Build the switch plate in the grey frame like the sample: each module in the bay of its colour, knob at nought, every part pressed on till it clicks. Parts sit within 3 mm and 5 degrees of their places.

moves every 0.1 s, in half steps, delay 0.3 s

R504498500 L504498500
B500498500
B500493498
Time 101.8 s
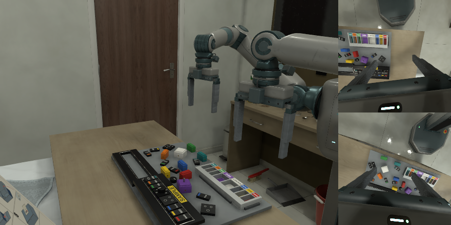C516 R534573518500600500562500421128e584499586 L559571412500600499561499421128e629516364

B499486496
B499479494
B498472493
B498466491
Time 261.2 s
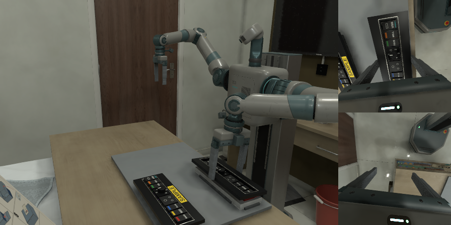C516 R484573675500600500540500408128e550499729 L550620460493600497589508544114e634547430

L504510500
L504510500
L502512502
L502512502
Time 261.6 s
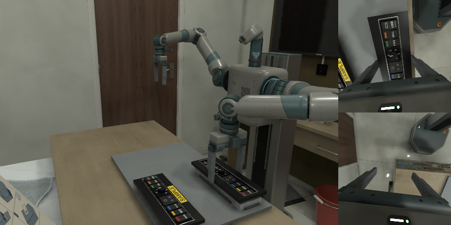C516 R484573675500600500540500408128e550499729 L550622460500600500590500544114e630546430

L502510502
L502510500
L502514500
L502518500
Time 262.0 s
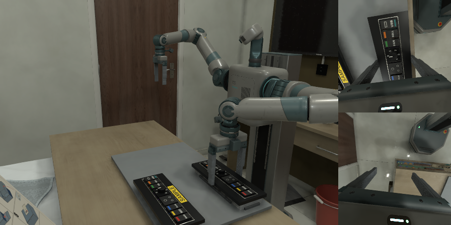C516 R484573675500600500540500408128e550499729 L550624460500600500590500544114e630547430

L502522500
L502524500
L502524500
hold
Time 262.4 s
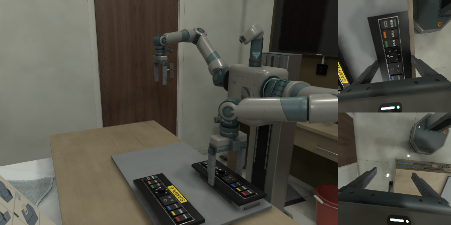C516 R484573675500600500540500408128e550499729 L550624460500600500590500544114e629547430

hold
L502512500
L502500500
L502498500
L502498500500500502512
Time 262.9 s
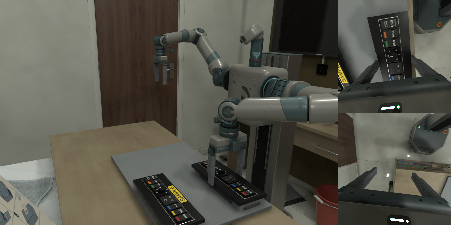C516 R484573675500600500540500408128e549499729 L550624460500600500590500544114e629547430

hold
hold
hold
L502496502
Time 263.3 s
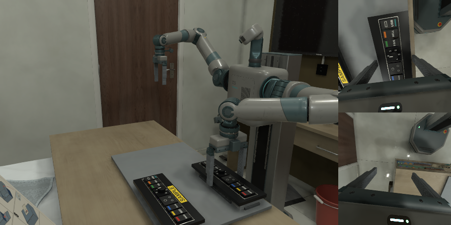C516 R484573675500600500540500408128e550499729 L550624460500600500590500544126e629547430

L502486502
L502470500
L502446500e498474504
L504424502e504472504
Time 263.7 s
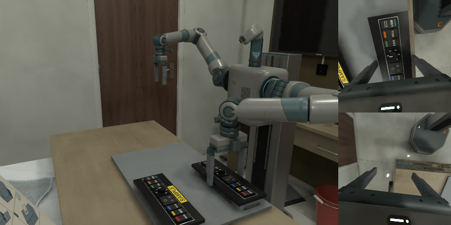C516 R484573675500600500540500408128e550499729 L550624460499600500590500544126e630547430

L519408510e512470505
L536400519e521474506
L552400526e535478505
L561408529e535480507
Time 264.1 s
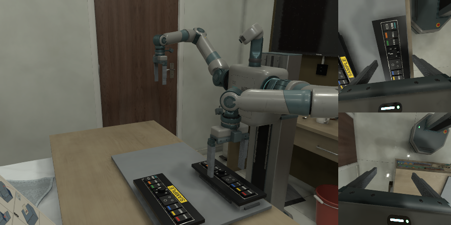C516 R484573675500600500540500408128e550499729 L551614460499600500590501544126e631544431

L557428527500500498500
L544448522
L527470514
hold
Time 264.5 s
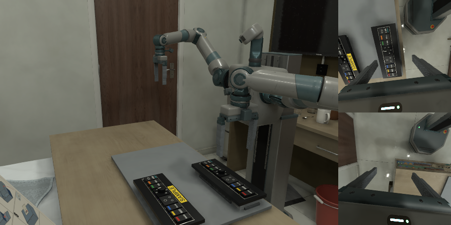C516 R484573675500600500540500408128e550499729 L559596464499600500590501544126e637540431

hold
L502500500
hold
hold
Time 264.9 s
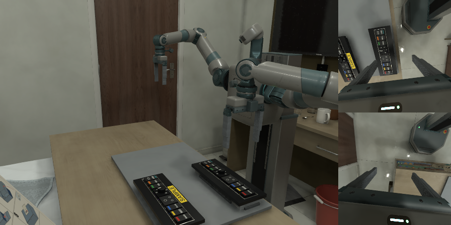C516 R484573675500600500540500408128e550499729 L564591466500600500590500544126e640539432

hold
hold
hold
hold
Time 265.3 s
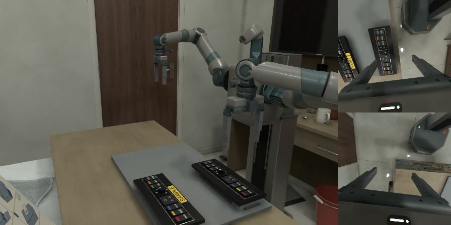C516 R484573675500600500540500408128e550499729 L564592466500600500590500544126e640539432

hold
hold
hold
hold
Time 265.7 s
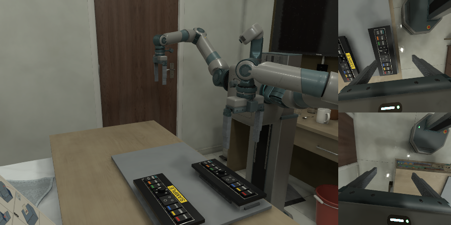C516 R484573675500600500540500408128e550499729 L564592466500600500590500544126e640539432

done
